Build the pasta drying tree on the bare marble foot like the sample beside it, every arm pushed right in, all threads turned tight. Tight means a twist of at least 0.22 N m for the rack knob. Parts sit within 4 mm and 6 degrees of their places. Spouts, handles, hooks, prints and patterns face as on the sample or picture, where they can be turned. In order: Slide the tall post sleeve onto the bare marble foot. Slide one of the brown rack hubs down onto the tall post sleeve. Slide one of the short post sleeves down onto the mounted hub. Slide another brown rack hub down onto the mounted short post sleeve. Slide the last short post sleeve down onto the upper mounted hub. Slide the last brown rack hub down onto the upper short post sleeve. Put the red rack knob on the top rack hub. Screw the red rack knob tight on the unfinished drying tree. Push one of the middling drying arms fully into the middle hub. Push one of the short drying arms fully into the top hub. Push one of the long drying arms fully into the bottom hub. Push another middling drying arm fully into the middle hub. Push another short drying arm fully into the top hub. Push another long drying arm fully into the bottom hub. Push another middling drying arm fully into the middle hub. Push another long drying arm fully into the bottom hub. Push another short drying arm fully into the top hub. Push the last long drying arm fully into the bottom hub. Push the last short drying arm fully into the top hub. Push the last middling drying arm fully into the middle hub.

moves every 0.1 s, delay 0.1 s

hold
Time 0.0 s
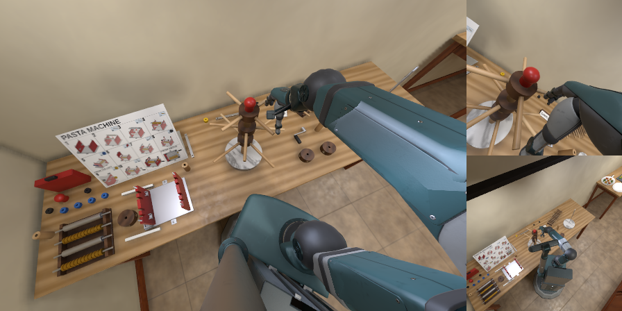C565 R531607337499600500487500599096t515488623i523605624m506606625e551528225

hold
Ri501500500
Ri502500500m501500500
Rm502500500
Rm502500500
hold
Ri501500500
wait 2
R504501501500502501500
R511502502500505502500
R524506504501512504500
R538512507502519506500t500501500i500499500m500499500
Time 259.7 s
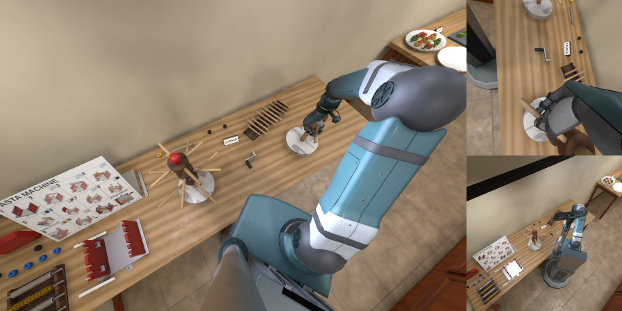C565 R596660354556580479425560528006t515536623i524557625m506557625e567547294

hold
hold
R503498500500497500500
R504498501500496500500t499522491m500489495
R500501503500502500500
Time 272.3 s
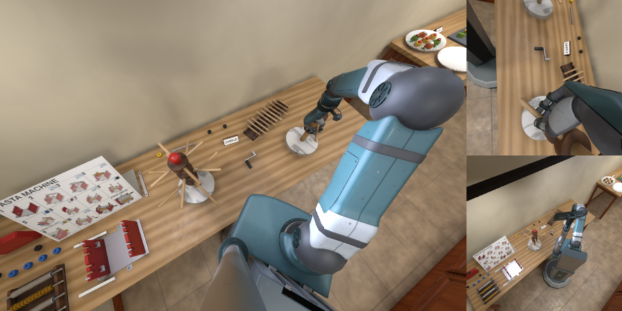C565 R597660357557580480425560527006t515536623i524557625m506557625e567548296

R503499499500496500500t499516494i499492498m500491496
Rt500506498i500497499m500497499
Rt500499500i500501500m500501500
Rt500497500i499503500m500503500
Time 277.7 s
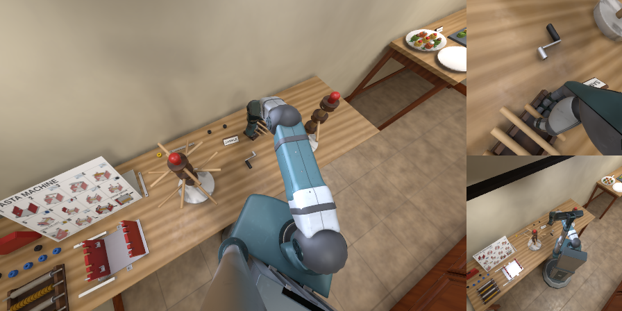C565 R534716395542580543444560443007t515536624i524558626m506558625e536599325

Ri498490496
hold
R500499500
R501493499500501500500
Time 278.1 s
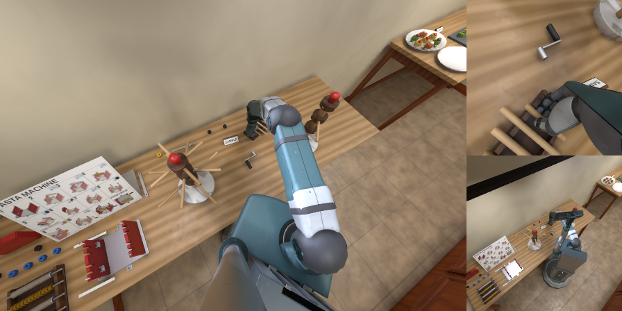C565 R534716395542580543444560443007t515536624i524558625m506558625e536599325

R503485497500503500500
R509473491500510500500
R515463485500519500500
R520458481500526500500
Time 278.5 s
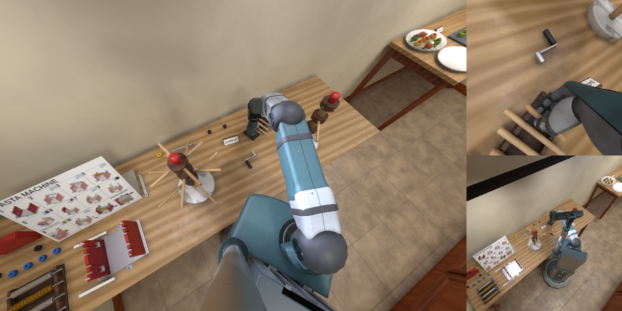C565 R536709393545580540440560447007t515536624i524558625m506558625e537592324

R524457480500530500500
R526456482499532500500
R527454485499532500500
R528453487499531500500
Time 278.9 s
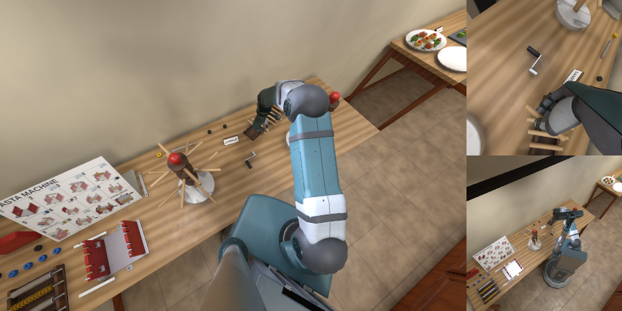C565 R546691384558580518423560477007t515536624i524558625m506558625e542573318

R529452487499530500500
R529453487500531500500
R528454486500532500500
R527456485499531500500
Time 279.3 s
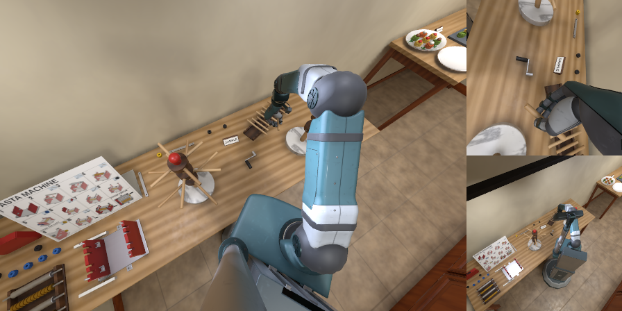C565 R559670376559580490422560515007t515536624i524558625m506558625e550559309

R526458484499531500500
R524458484500531500500
R523458483500531500500
R523460486499528500500
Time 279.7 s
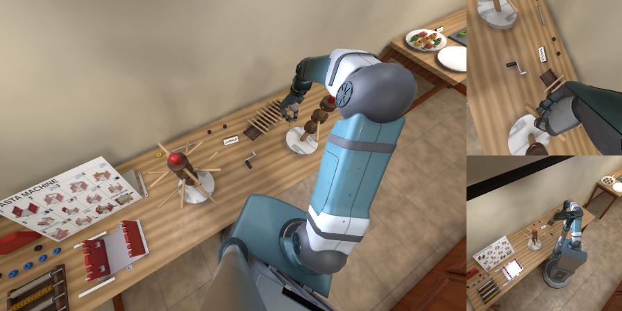C565 R569651368547580463437560550007t515536624i524558625m506558625e556549299

R522465491499524500500
R517477497500515500500
R511489500500507500500
R505496501
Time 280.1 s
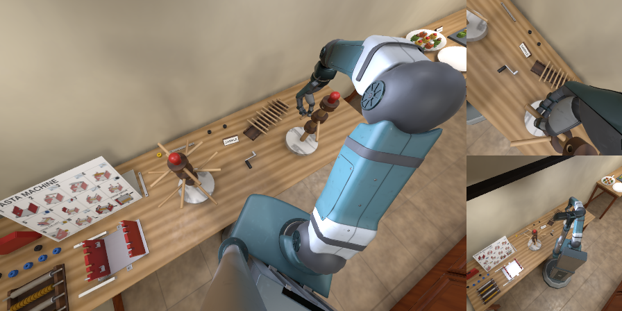C565 R578636363532580449458560568007t515536624i524558625m506558625e559543292

R502500501
hold
hold
R501500501499500500500
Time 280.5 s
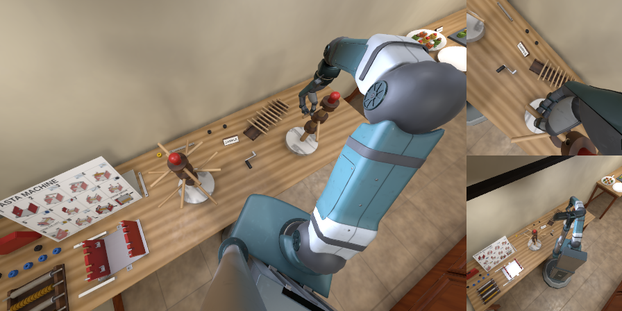C565 R579635363531580448459560569007t515536624i524558625m506558625e560544292

R503501502498500500500
R506503503497501501500
R507504504497501501500
R505503504498501500500
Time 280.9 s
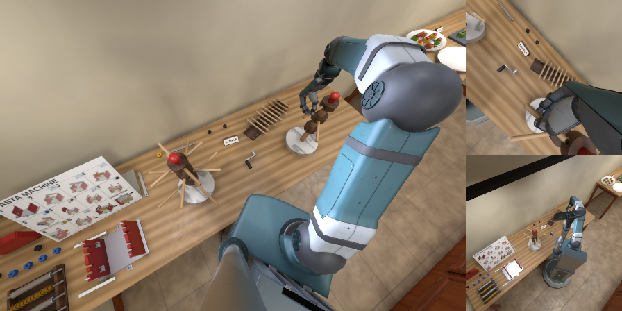C565 R581636364530579446459562568007t515536624i524558625m506558625e561545294

R503502502499500500500
R502501501499500500500t501517494
R501500500
hold
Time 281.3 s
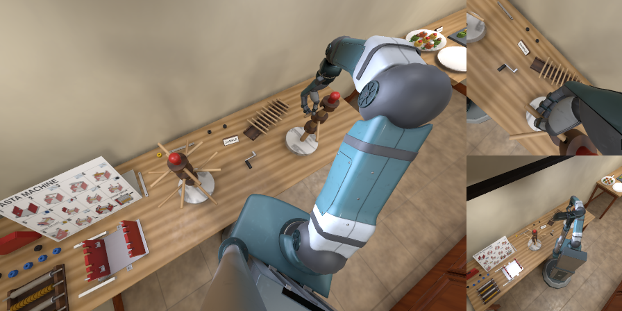C565 R582637365529578444459563566007t515536624i524557625m506558625e562547296

hold
hold
hold
R500498500503500499500
R499497499506500499500
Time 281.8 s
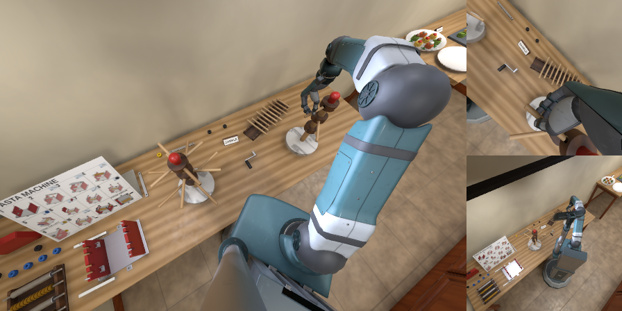C565 R582637365529578444460563566007t515536624i524557625m506558625e562547296

R499498499505500499500
R500501500
R502502501
R502502501
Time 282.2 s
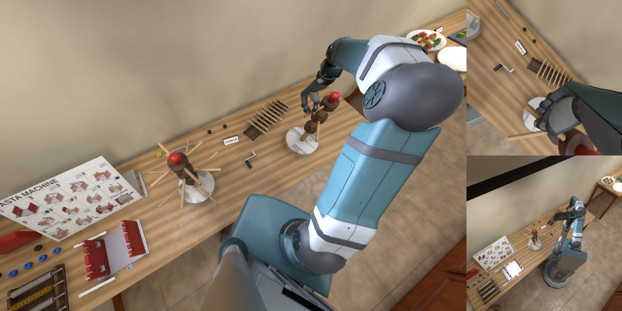C565 R582636365530580449460560570007t515536624i524557625m506558625e561545294

R501501500
R501501500
R502501501
R502501502
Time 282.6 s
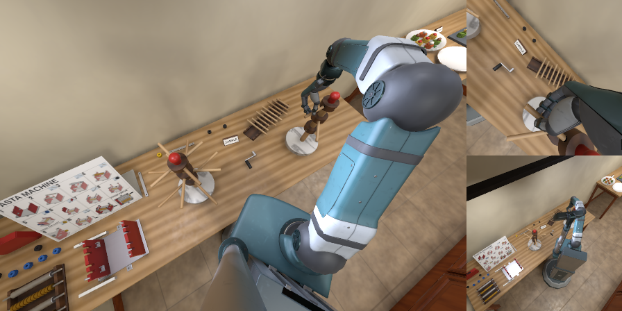C565 R583637366530580449460560570007t515536624i524557625m506558625e562545294

R502500501
R502499501
R502499501
hold
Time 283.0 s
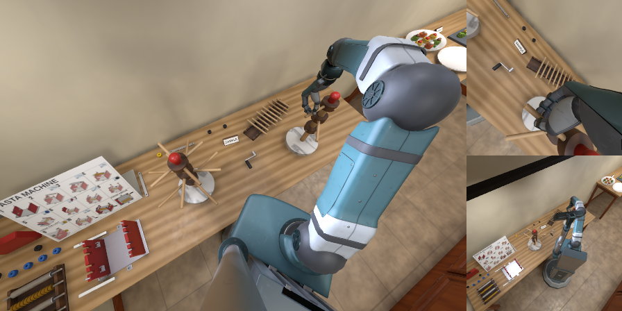C565 R583637366530580449460560570007t515536624i524557625m506558625e562546294

hold
R503499498500496500500t502522491i498488495m500490495
R503499498500494500500t502523491m500489495
R501501504500506500500
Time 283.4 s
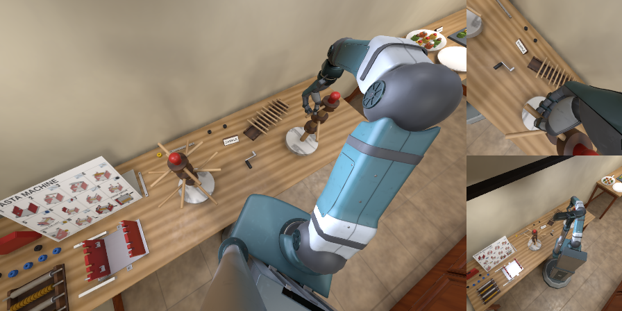C565 R584637365532580450458560568007t515536624i524557625m506558625e562546294

R500502509499516500500
R502500502499501500500
R505498493500484500500
R503499498501497500500
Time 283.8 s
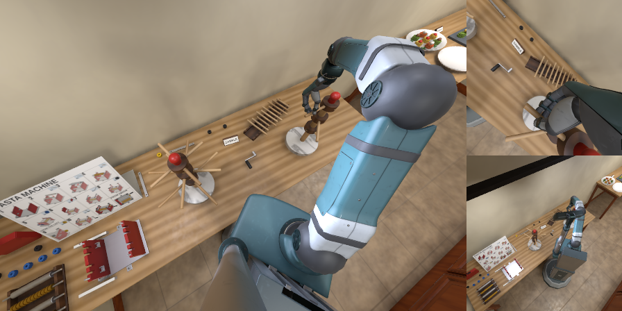C565 R584637366530580448460560569006t516536624i524557625m507558625e563547295

R500502508500515500500
R501501504500503500500
R504498495500485500500
R503499498500497500500
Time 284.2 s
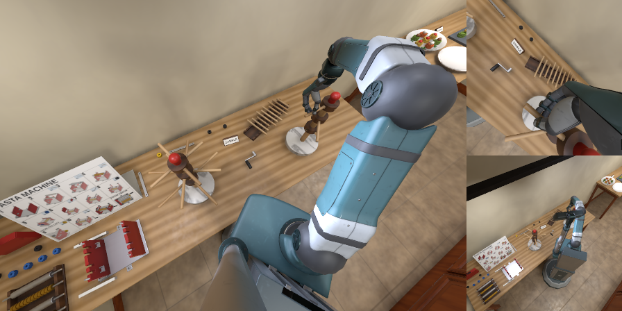C565 R584637366530580448460560569006t516536624i524557625m507558625e563547295

R500503507500514500500
R501501504500502500500
R504497495500486500500
R503498498500497500500
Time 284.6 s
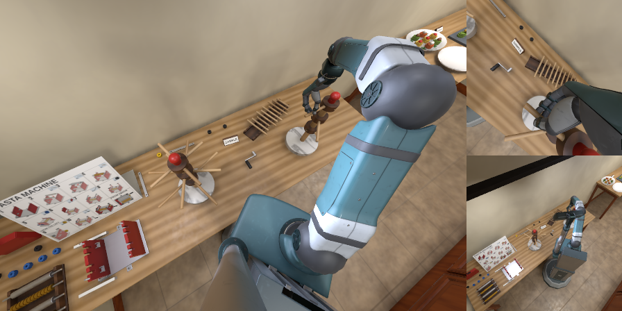C565 R585637366530580448460560569006t516537624i524557625m507558625e563547295

R501503507500514500500
R501502504500503500500
R503497496500486500500
R503498499501497500500
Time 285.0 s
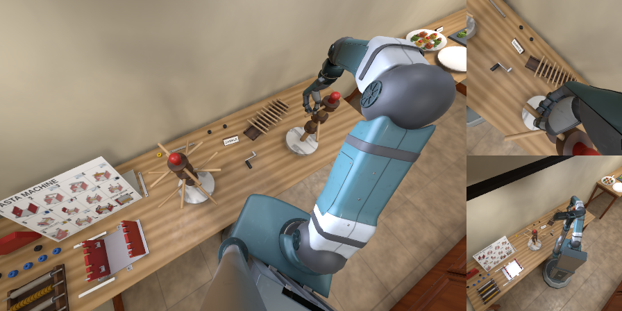C565 R585637366530580448460560569006t516536624i524557625m507558625e563547295

R501503506501513500500
R502501503500503500500
R504496496500487500500
R503498499500497500500
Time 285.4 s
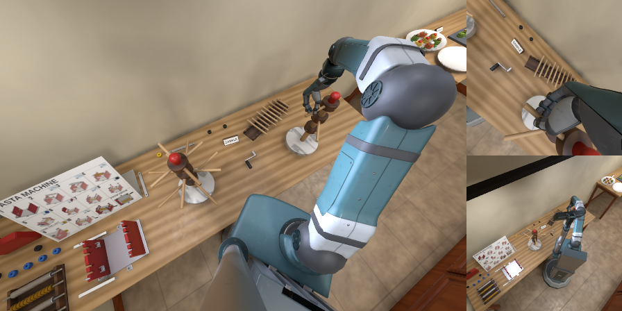C565 R585637366530580448461560570006t516536624i524557625m507558625e563547295

R501504506500512500500
R502502504500502500500
R503496497500488500500
R502498499500498500500
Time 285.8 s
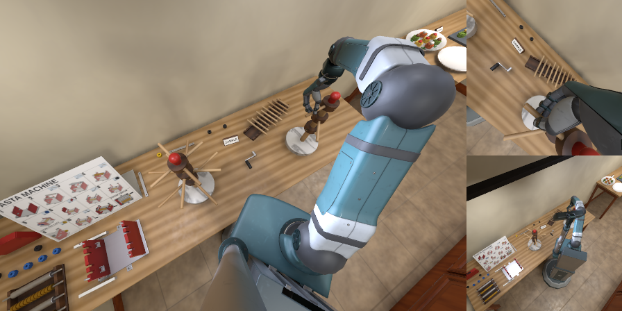C565 R585637367530580448460560569006t516536624i524557625m507558625e563547295

R501503506500512500500
R502502503500502500500
R504497497500488500500
R503498499501497500500
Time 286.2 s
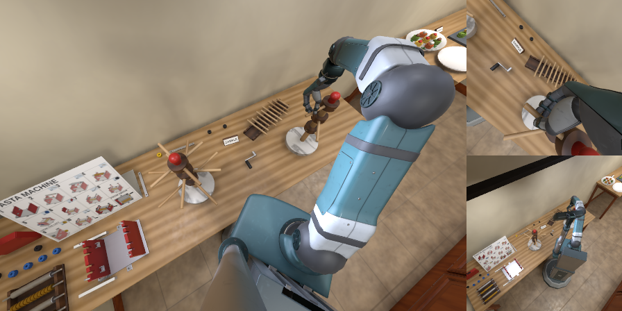C565 R585637367530580448460560569006t516536624i524557625m507558625e563547295

R501503506501511500500
R502501503500502500500
R504497497500489500500
R503499500500498500500
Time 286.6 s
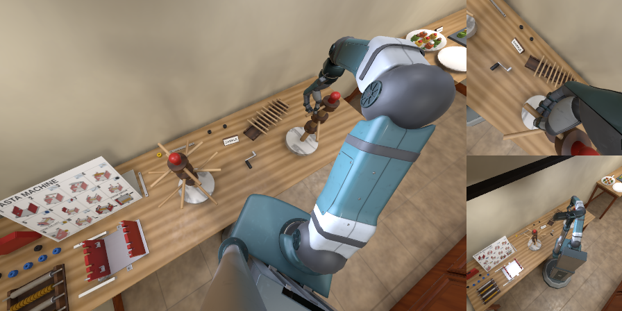C565 R586637367530580448460560569006t516536624i524557625m507558625e564547295

R501503506500511500500
R502501503500502500500
R503497497500489500500
R503498499501498500500
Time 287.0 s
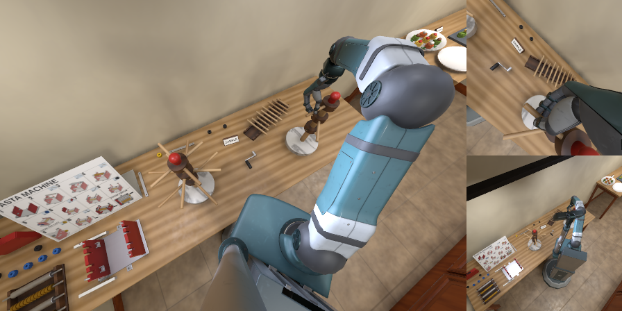C565 R586637367530580448460560569006t516536624i524557625m507558625e564547296

R502503505501510500500
R502501503500502500500
R503497498500490500500
R503499500500498500500
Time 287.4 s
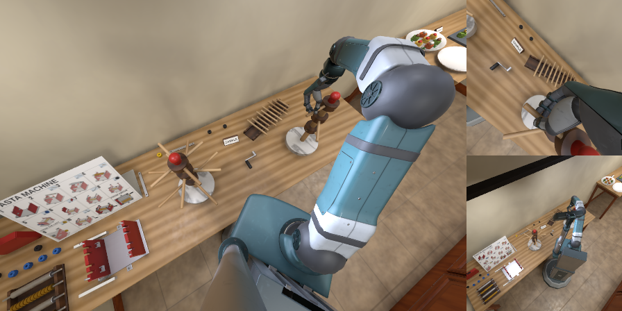C565 R586637367530580448461560569006t516537624i524557625m507558625e564547296

R502502505500509500500
R502501503500502500500
R503498498500490500500t500524490i498489496m498489494
R503499499501497500500
